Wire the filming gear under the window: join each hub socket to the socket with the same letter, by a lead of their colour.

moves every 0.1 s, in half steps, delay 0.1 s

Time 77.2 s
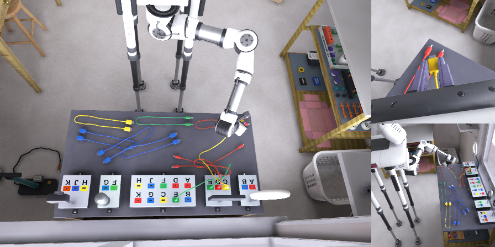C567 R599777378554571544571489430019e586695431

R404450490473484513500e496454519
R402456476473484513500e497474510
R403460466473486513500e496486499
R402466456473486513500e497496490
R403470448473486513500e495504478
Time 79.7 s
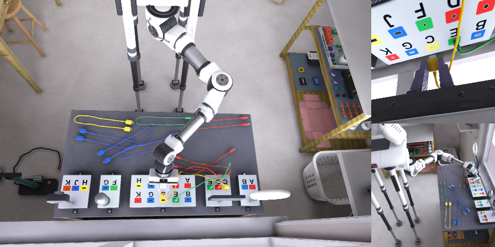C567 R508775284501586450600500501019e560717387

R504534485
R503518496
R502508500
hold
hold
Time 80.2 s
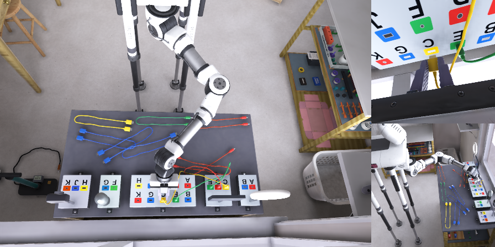C567 R509780282501585448600500502019e559720387

R498506502
R499512504
R498512502
R500512500
R500514500
R500518500
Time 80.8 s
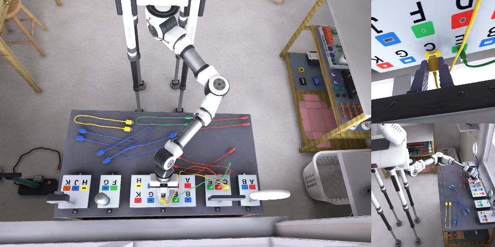C567 R508782282501585448600500502019e559722387

R500524500
R500530500
R500538500
R498544500
R498536500
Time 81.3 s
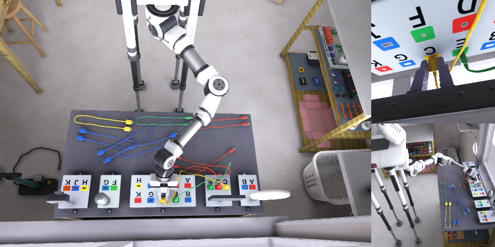C567 R509785283501584446600500502019e559724388

R498534500e493502495
R498520500
R498508500
R498502500
R498498500
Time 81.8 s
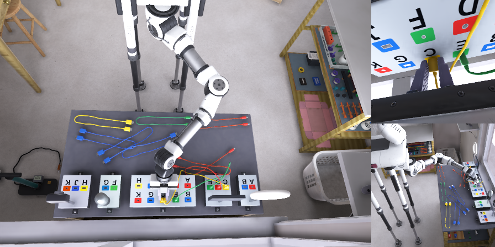C567 R509785283501585447600500502019e559723388

hold
hold
R498498500500500500505
hold
R498494502
R499486506
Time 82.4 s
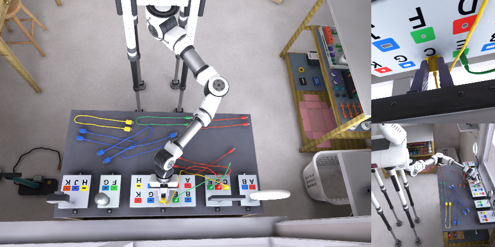C567 R509785282501585448600500502019e559723387

R496466515
R493438525
R481414539498498500500e519454510
R469412554500494500500e520450512
R455440558504488501500e504462499
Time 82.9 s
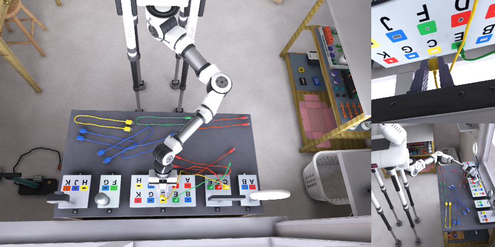C567 R506772289502585447600500503019e562715389

R440462566506478503500e491476489
R427480574508470503500e475484475
R419496575508464503500e459496465
R416514573510462503500e448508458
R416526571511462505500e442512457
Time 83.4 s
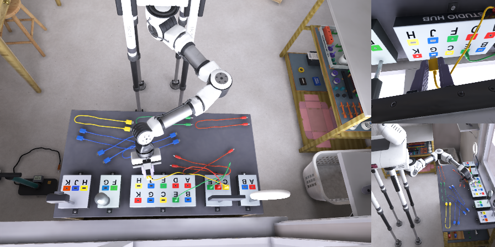C567 R488765307511588454596502528019e555712383

R418540571511464505500
R420544567508464503500
R423556564508464503500
R431564557509464505500e432546472
R445570545509466505500e441546481
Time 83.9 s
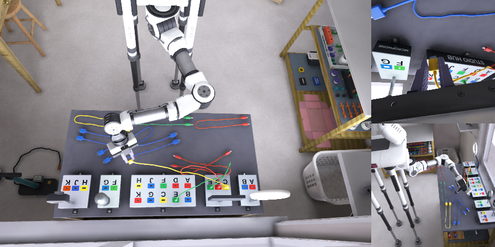C567 R467777325522592468581501558019e538722373

R464572531506474503500e457546491
R478566517504484501500e471540498
R493554505502492502500e486528502
R500538500
R502528500
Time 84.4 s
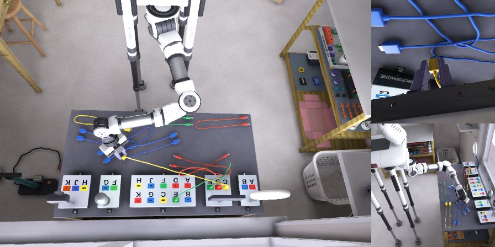C567 R460793331526594476569500572019e531730372

R502530498502500502500
hold
hold
hold
hold
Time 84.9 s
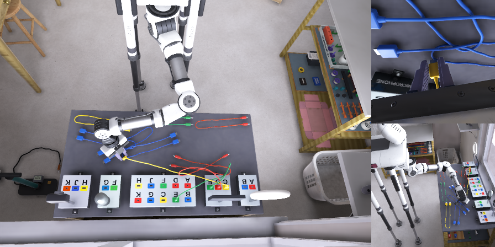C567 R460795331526594477569499572019e530731373

hold
R498512498
R498516498
R500516498
R502502502502500500500
R504502501502500500500
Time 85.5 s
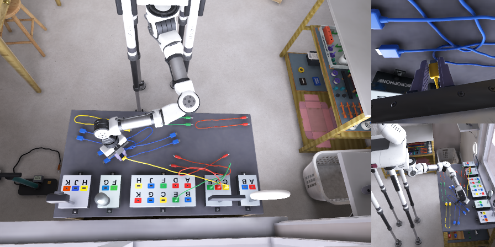C567 R460796331525594476569500572019e530732373

hold
hold
hold
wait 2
R500498500500500500490
hold
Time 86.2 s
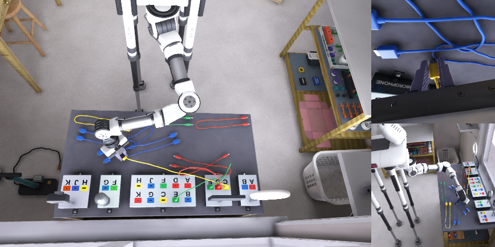C567 R460796331525594476569500572019e531732373

R500500500
hold
hold
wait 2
R500484500500502500500
R502464502
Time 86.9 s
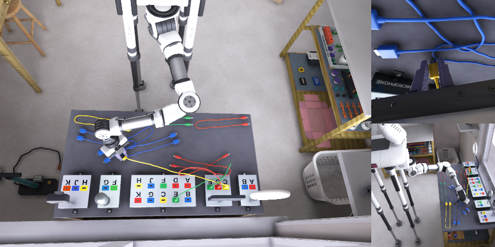C567 R460796331525594476569499572019e531731373

R502436504500504500500
R502414504500506500500e513454494
R504402503500508500500e515420490
R507402505502506500500e515410492
R507402507502506500500e512406497
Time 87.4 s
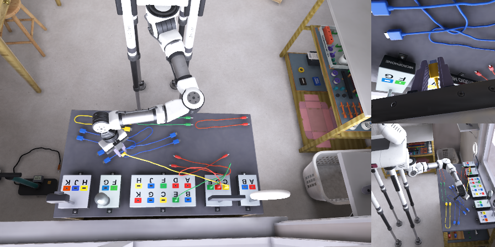C567 R461775332524594475573500568019e534716371

R507402507500506500500
R509402509500506500500e511402509
R509404511500504500500e512402513
R509402511500504500500e510412517
R509402511500506500500e509412523
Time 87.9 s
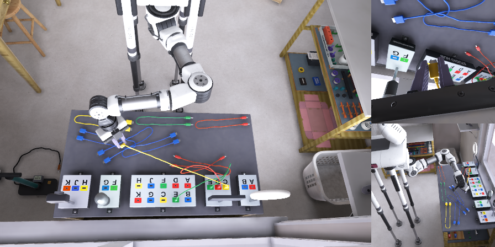C567 R463749334522594474576500565019e538692374

R509402509500506500500e507424523
R507400509500506500500e504444520
R505402507500506500500e500454516
R501400504500506498500e496456515
R498398502500506498500e490456513
